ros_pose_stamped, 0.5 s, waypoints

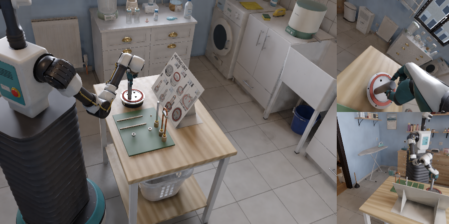R 529 -196 173, 0 0 -100, 72 69 0, 15, tips 15 26 124, 16 67 126, 7 45 70, -10 41 62, -22 41 56. Base. Camera -731 -965 1233, 70 28 -65, 44 -89 9
pose: {position: {x: 0.5288, y: -0.1957, z: 0.1727}, orientation: {x: -0.391, y: -0.921, z: 0.000, w: 0.000}}
gripper: {position: 0.0148}
thumb: {thumb_x: 0.0148, thumb_y: 0.0261, thumb_z: 0.1242}
index: {index_x: 0.0155, index_y: 0.0670, index_z: 0.1256}
middle: {middle_x: 0.0066, middle_y: 0.0448, middle_z: 0.0695}
ring: {ring_x: -0.0095, ring_y: 0.0413, ring_z: 0.0624}
little: {little_x: -0.0218, little_y: 0.0405, little_z: 0.0562}
base: {forward: 0.0000, left: 0.0000, turn_left: 0.000}

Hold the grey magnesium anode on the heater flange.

pose: {position: {x: 0.5289, y: -0.1956, z: 0.1727}, orientation: {x: -0.391, y: -0.921, z: 0.000, w: 0.000}}
gripper: {position: 0.0026}
thumb: {thumb_x: 0.0008, thumb_y: 0.0356, thumb_z: 0.1243}
index: {index_x: 0.0297, index_y: 0.0582, index_z: 0.1252}
middle: {middle_x: 0.0066, middle_y: 0.0447, middle_z: 0.0688}
ring: {ring_x: -0.0095, ring_y: 0.0413, ring_z: 0.0620}
little: {little_x: -0.0214, little_y: 0.0406, little_z: 0.0554}
